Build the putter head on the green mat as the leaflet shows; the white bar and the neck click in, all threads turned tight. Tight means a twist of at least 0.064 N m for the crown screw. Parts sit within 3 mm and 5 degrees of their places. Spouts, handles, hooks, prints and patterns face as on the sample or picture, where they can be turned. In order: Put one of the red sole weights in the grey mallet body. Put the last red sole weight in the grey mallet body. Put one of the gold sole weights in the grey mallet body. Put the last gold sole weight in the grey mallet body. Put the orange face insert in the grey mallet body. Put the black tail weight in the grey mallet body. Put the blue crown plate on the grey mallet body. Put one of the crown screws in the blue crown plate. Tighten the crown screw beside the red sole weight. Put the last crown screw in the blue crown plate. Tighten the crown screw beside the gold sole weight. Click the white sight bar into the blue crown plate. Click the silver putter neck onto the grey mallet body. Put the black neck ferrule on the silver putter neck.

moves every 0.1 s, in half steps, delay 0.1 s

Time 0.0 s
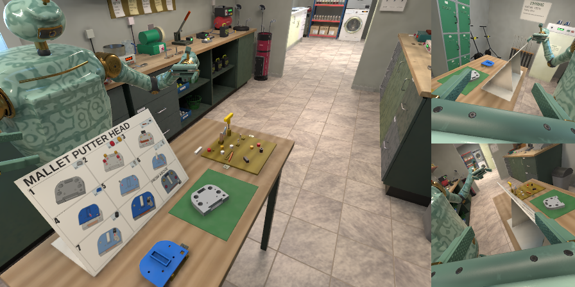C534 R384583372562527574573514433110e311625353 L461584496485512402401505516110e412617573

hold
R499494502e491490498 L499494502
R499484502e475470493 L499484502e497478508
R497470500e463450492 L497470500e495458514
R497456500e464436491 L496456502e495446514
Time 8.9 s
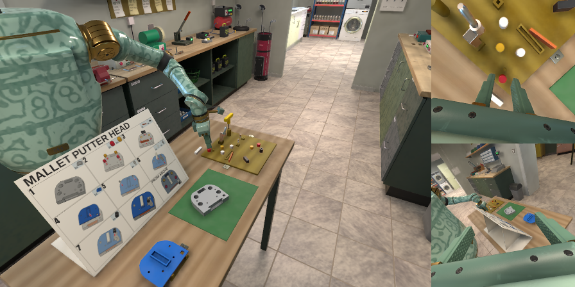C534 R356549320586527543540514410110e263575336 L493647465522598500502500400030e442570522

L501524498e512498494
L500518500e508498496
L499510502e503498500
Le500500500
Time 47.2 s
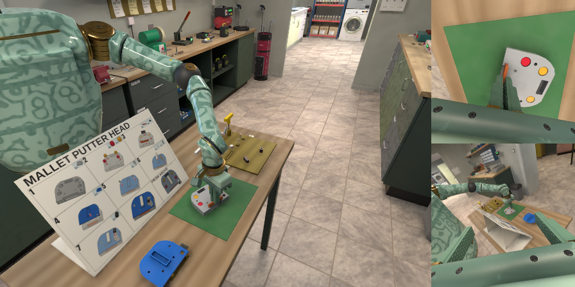C534 R356549320586527543540514410110e263576336 L500649387502600498433503575004e476566451

hold
hold
L500504500
L500508500
hold
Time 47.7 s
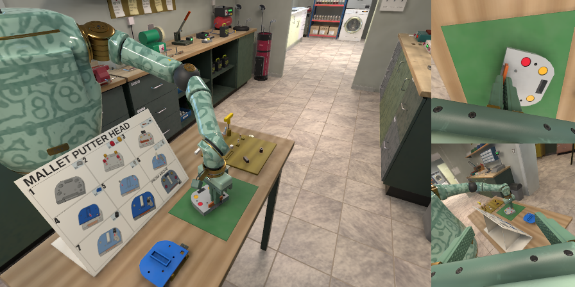C534 R356549320586527543540514410110e263576336 L500649387501600500433501575004e476566449

L499502502
hold
hold
L500498500
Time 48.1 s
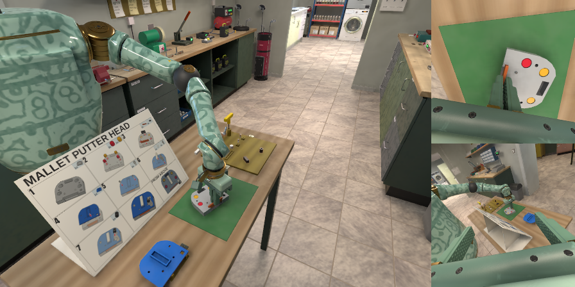C534 R356549320586527543540514410110e263576336 L500650387501600500433501575004e475566448

hold
hold
L500498500
hold
hold
L500498500500500500510
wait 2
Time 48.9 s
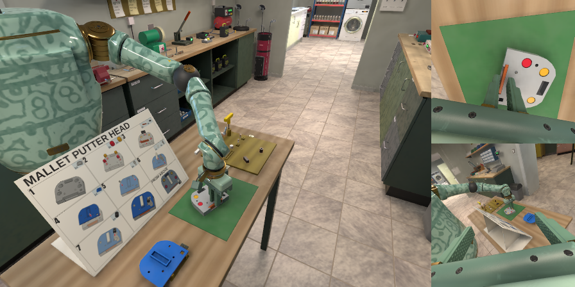C534 R356549320586527543540514410110e263576336 L500650386501600500433501575014e475566448

hold
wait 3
L500486503
L502472507500498500512
L513464525500486500500
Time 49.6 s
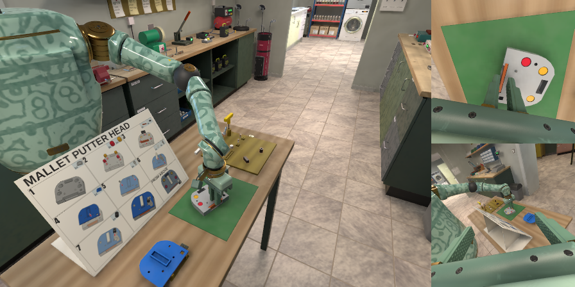C534 R356549320586527543540514410110e263576336 L500648387501600500433501574017e476566449

L525464547500472500500
L536470562499464502500
L539480570499460502500
L540488576500456500500
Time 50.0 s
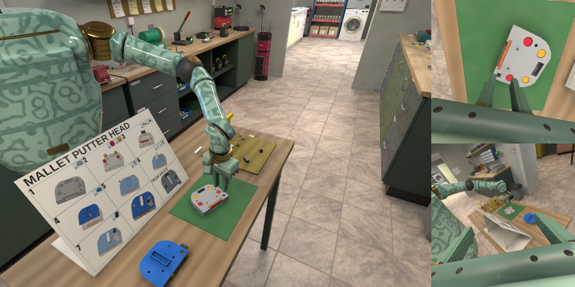C534 R356549320586527543540514410110e263576336 L506641397501600499419501559026e478561458

L540488576500456500500
L540490576500456500500
L541492574500458500500
L541496574500458500500
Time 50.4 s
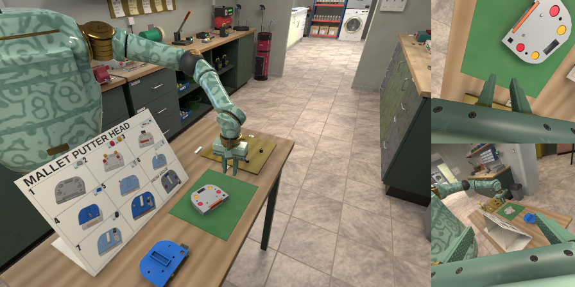C534 R356549320586527543540514410110e263576336 L514639413501600499405501530026e479559470

L540498576500458500500
L540502576500456500500
L541504574500456500500
L541508574500458500500
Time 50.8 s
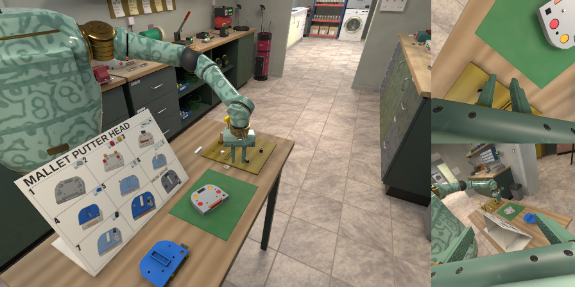C534 R356549320586527543540514410110e263576336 L522639429501600499400501499026e478557479

L540508573500458500500
L538514572500460500500
L533518563500464500500
L519526537500478500500
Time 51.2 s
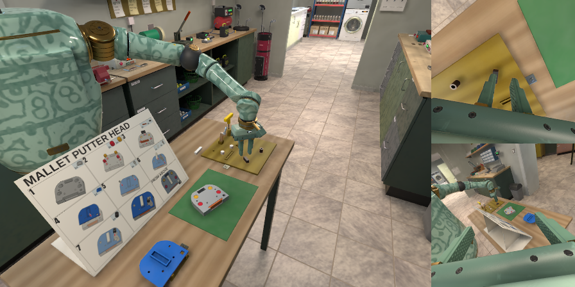C534 R356549320586527543540514410110e263576336 L532642446500600499406500466026e477558483

L508528513501492498500
L500518500
L499506502
L499500502
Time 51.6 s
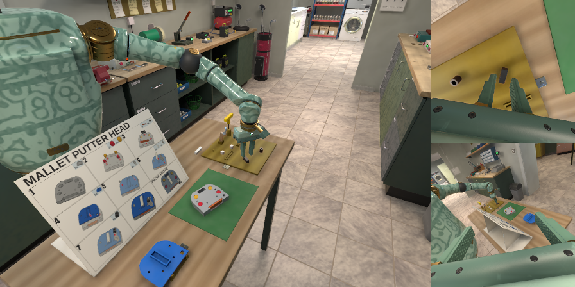C534 R356549320586527543540514410110e263576336 L532646447501600499407501463026e476560482

hold
L500502500
L500512500
L499522502
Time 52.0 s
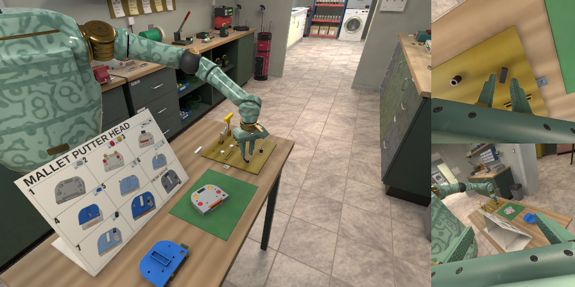C534 R356549320586527543540514410110e263576336 L533647447501600499407501463026e476560482

L497524500
L500520500
L500512500
hold
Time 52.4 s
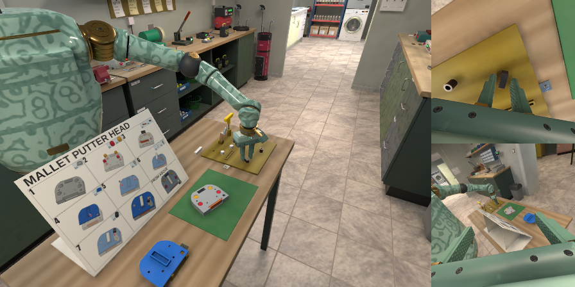C534 R356549320586527543540514410110e263576336 L532652447501600499407501463026e476563479

hold
L500498500500500500483
hold
hold
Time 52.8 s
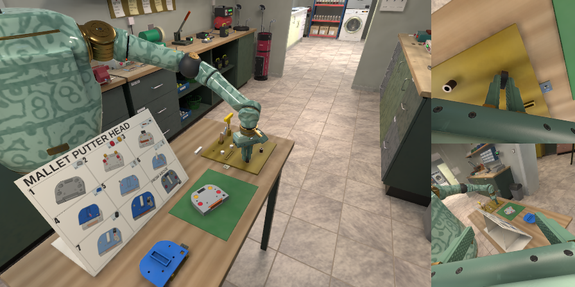C534 R356549320586527543540514410110e263576336 L532652447501600499407501463012e476563479

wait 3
L500486500
L497472498500502500500
L482462484498514499500
L465462466498526499500
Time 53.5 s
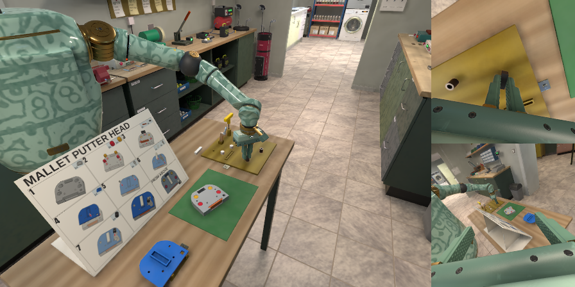C534 R356549320586527543540514410110e263576336 L532648447501600499406501465011e476560482

L452470451498536499500
L445478443497542500500
L442484441497544500500
L442486441497544500500
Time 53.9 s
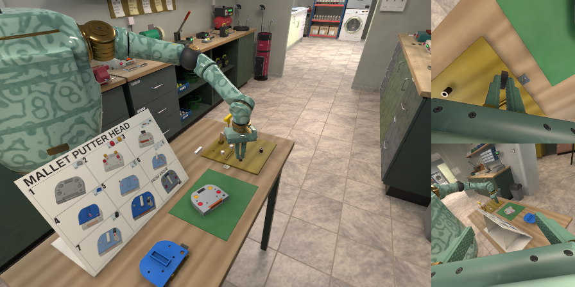C534 R356549320586527543540514410110e263576336 L523643438502600498401502487011e476557485

L441488442497544500500
L441490442496544499500
L442494441496544499500
L442496441496546499500
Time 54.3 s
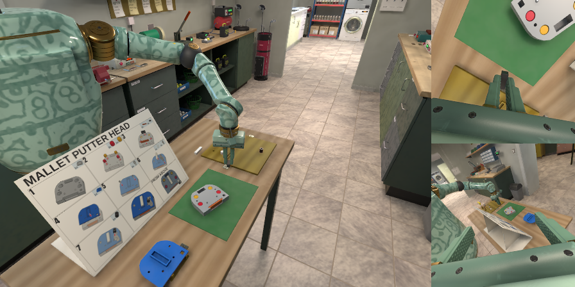C534 R356549320586527543540514410110e263576336 L511640425502600495402503519011e477556485

L444500442497544498500
L441502442497544498500
L441504442497544498500
L442506444497544498500
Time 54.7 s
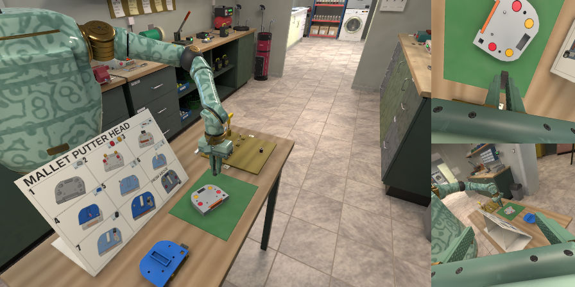C534 R356549320586527543540514410110e263576336 L499640413502600493414505550011e477558480

L449512448497538498500
L459520459498530499500
L475524476498518499500
L490524493
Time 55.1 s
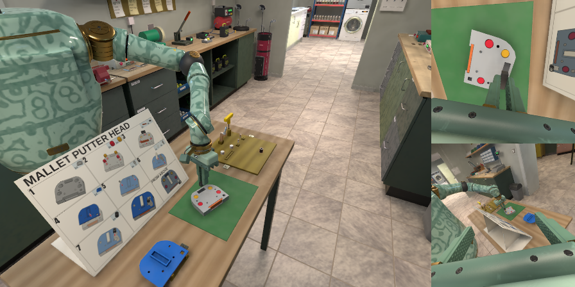C534 R356549320586527543540514410110e263576336 L488643402501600491431508572011e478561473

L499516502
hold
L500500500500500500500
hold
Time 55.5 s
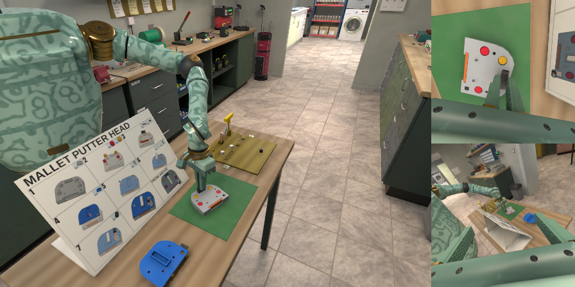C534 R356549320586527543540514410110e263576336 L487647401502600490433508574011e477563471

hold
L500502500501500498500
L500504503502500497500
L500506503502500497500
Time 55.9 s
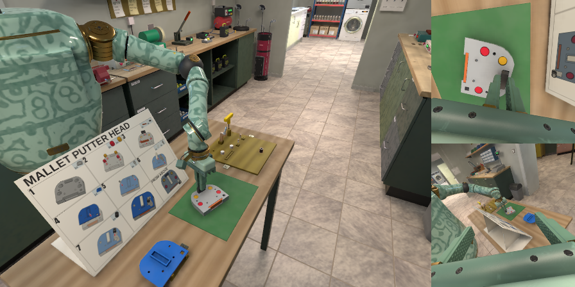C534 R356549320586527543540514410110e263576336 L487647401502600491433508574011e477563471

L499506502502500497500
L499506502
hold
L500502503
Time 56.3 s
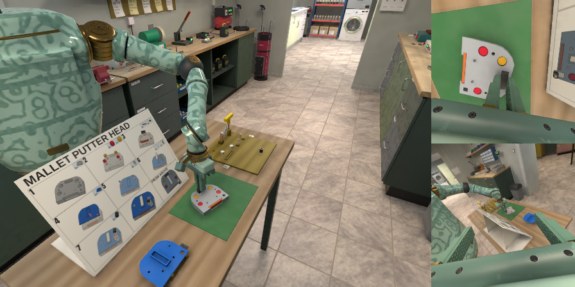C534 R356549320586527543540514410110e263576336 L487648401504600492434508574011e477564470

hold
L499500504
L499500504503500500500
L500500503506500499500
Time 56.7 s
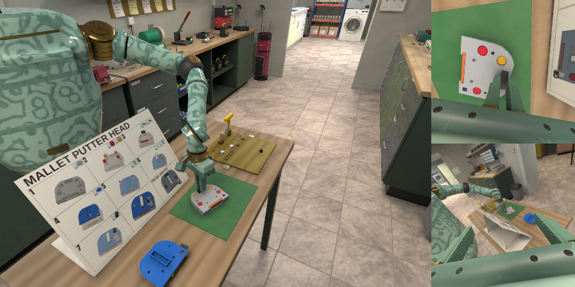C534 R356549320586527543540514410110e263576336 L487649401504600492434508574011e477564470

L500500500510500500500
L501500498512500501500
L500500497512500501500
hold
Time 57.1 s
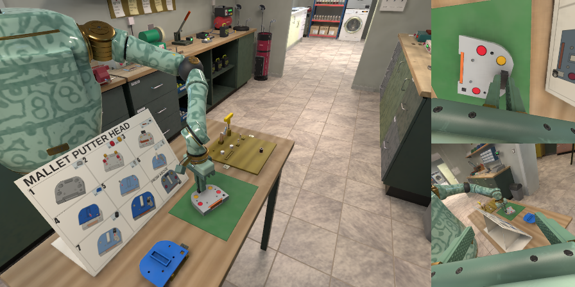C534 R356549320586527543540514410110e263576336 L487649401504600499434503575011e477564467

hold
hold
L500504500
L500508500
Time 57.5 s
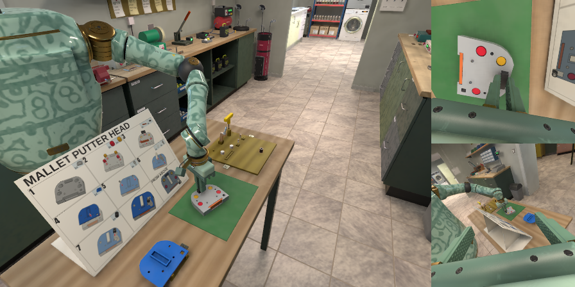C534 R356549320586527543540514410110e263576336 L487649401503600501433501575011e478564465

hold
hold
hold
L500500500500500500509
